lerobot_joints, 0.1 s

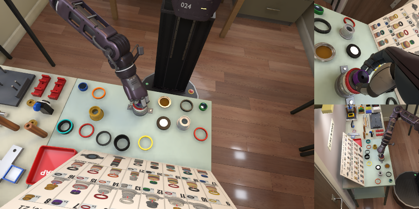R joints 94 61 -118 125 55 -36 35, 427 -135 79, 0 0 -100, 71 71 0, 25, tips 13 20 104, 20 58 105, 6 58 105, -8 35 47, -18 35 43. Torso joints 669. Base. Camera 712 -69 621, -46 0 -89, -16 98 8
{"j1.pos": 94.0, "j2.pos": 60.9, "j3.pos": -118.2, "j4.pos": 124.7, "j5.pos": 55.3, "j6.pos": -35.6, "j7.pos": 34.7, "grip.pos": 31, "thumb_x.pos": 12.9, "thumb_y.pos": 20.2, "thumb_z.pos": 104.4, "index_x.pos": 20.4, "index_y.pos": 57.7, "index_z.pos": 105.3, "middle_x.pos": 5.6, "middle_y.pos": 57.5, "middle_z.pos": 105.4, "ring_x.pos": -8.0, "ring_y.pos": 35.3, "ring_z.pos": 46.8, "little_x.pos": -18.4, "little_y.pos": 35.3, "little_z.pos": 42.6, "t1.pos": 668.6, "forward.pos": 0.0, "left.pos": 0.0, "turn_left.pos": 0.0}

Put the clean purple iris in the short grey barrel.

{"j1.pos": 93.0, "j2.pos": 60.6, "j3.pos": -118.1, "j4.pos": 124.0, "j5.pos": 54.5, "j6.pos": -35.1, "j7.pos": 34.8, "grip.pos": 13, "thumb_x.pos": 14.3, "thumb_y.pos": 34.4, "thumb_z.pos": 100.7, "index_x.pos": 19.1, "index_y.pos": 49.2, "index_z.pos": 103.2, "middle_x.pos": 5.3, "middle_y.pos": 50.2, "middle_z.pos": 103.1, "ring_x.pos": -8.1, "ring_y.pos": 34.9, "ring_z.pos": 47.0, "little_x.pos": -18.2, "little_y.pos": 35.3, "little_z.pos": 42.5, "t1.pos": 668.6, "forward.pos": 0.0, "left.pos": 0.0, "turn_left.pos": 0.0}
